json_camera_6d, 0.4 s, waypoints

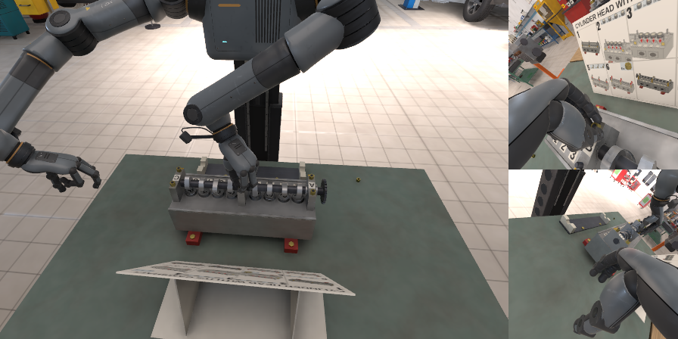R -496 42 717, 2 73 69, 97 -18 17, 72, tips 17 2 124, 28 91 125, 6 91 125, -13 40 67. L -38 44 692, 2 72 69, -73 -46 51, 6, tips 16 -34 123, 24 -56 124, 6 -57 124, -14 -43 56. Base. Camera 704, -2 -72 -69
{"right": {"position": [-0.496, 0.042, 0.717], "rotation": [-0.248, -0.661, 0.708, 0.969, -0.184, 0.167], "gripper": 0.072, "thumb": [0.017, 0.002, 0.124], "index": [0.028, 0.091, 0.125], "middle": [0.006, 0.091, 0.125], "ring": [-0.013, 0.040, 0.067]}, "left": {"position": [-0.038, 0.044, 0.692], "rotation": [-0.686, 0.514, -0.515, -0.728, -0.463, 0.507], "gripper": 0.006, "thumb": [0.016, -0.034, 0.123], "index": [0.024, -0.056, 0.124], "middle": [0.006, -0.057, 0.124], "ring": [-0.014, -0.043, 0.056]}, "base": [0.000, 0.000, 0.000]}

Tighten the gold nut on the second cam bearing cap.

{"right": {"position": [-0.495, 0.042, 0.716], "rotation": [-0.248, -0.662, 0.707, 0.969, -0.181, 0.170], "gripper": 0.072, "thumb": [0.017, 0.003, 0.124], "index": [0.028, 0.091, 0.125], "middle": [0.006, 0.091, 0.125], "ring": [-0.013, 0.040, 0.066]}, "left": {"position": [-0.038, 0.044, 0.689], "rotation": [-0.329, 0.660, -0.675, -0.944, -0.213, 0.253], "gripper": 0.012, "thumb": [0.016, -0.031, 0.123], "index": [0.024, -0.060, 0.124], "middle": [0.006, -0.060, 0.124], "ring": [-0.013, -0.043, 0.056]}, "base": [0.000, 0.000, 0.000]}
